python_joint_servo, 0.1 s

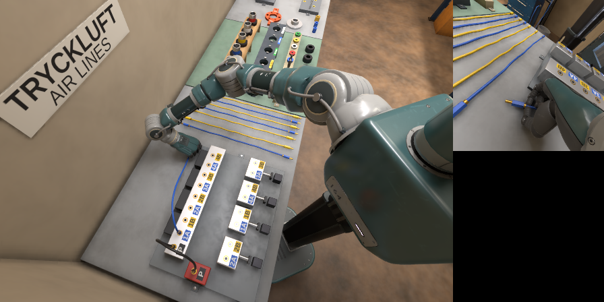R joints 25 60 -48 68 -99 96 36, 336 -453 1, -4 -17 -99, -84 54 -6, 0, tips 18 36 106, 20 52 108, 7 44 71, -10 41 63, -21 39 57. Torso joints 846. Base. Camera 366 25 821, -18 -45 -88, -94 35 2
arm.servo_j([0.445, 1.040, -0.836, 1.190, -1.722, 1.683, 0.626])
arm.gripper.move(0.000)
arm.move_thumb(0.018, 0.036, 0.106)
arm.move_index(0.020, 0.052, 0.108)
arm.move_middle(0.007, 0.044, 0.071)
arm.move_ring(-0.010, 0.041, 0.063)
arm.move_little(-0.021, 0.039, 0.057)
torso.move(0.846)
base.move(0.000, 0.000, 0.000)

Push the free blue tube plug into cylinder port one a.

arm.servo_j([0.443, 1.053, -0.832, 1.210, -1.714, 1.688, 0.635])
arm.move_thumb(0.018, 0.044, 0.102)
arm.move_index(0.021, 0.044, 0.103)
arm.move_middle(0.007, 0.044, 0.068)
arm.move_ring(-0.010, 0.041, 0.060)
arm.move_little(-0.020, 0.039, 0.055)
